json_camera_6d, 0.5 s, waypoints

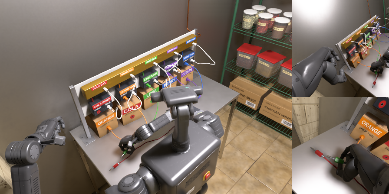R -115 326 1279, -8 88 48, -82 -33 47, 3, tips 16 34 106, 18 59 109, 7 45 62, -11 43 56, -22 42 50. L -321 143 867, 24 39 89, 18 88 -43, 18, tips 17 -24 106, 17 -70 108, 6 -44 74, -10 -40 66, -21 -39 60. Base. Camera 1103, -6 -76 -64
{"right": {"position": [-0.115, 0.326, 1.279], "rotation": [-0.574, 0.350, -0.741, -0.815, -0.332, 0.475], "gripper": 0.003, "thumb": [0.016, 0.034, 0.106], "index": [0.018, 0.059, 0.109], "middle": [0.007, 0.045, 0.062], "ring": [-0.011, 0.043, 0.056], "little": [-0.022, 0.042, 0.050]}, "left": {"position": [-0.321, 0.143, 0.867], "rotation": [0.954, -0.263, -0.142, 0.179, 0.885, -0.430], "gripper": 0.018, "thumb": [0.017, -0.024, 0.106], "index": [0.017, -0.070, 0.108], "middle": [0.006, -0.044, 0.074], "ring": [-0.010, -0.040, 0.066], "little": [-0.021, -0.039, 0.060]}, "base": [0.000, 0.000, 0.000]}

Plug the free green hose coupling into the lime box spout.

{"right": {"position": [-0.070, 0.273, 1.241], "rotation": [-0.735, 0.200, -0.648, -0.671, -0.349, 0.654], "gripper": 0.000, "thumb": [0.017, 0.045, 0.100], "index": [0.021, 0.044, 0.100], "middle": [0.007, 0.045, 0.063], "ring": [-0.011, 0.043, 0.056], "little": [-0.022, 0.042, 0.050]}, "left": {"position": [-0.321, 0.143, 0.867], "rotation": [0.954, -0.263, -0.142, 0.180, 0.884, -0.431], "gripper": 0.018, "thumb": [0.017, -0.024, 0.107], "index": [0.016, -0.070, 0.108], "middle": [0.006, -0.044, 0.074], "ring": [-0.010, -0.040, 0.066], "little": [-0.021, -0.039, 0.060]}, "base": [0.000, 0.000, 0.000]}
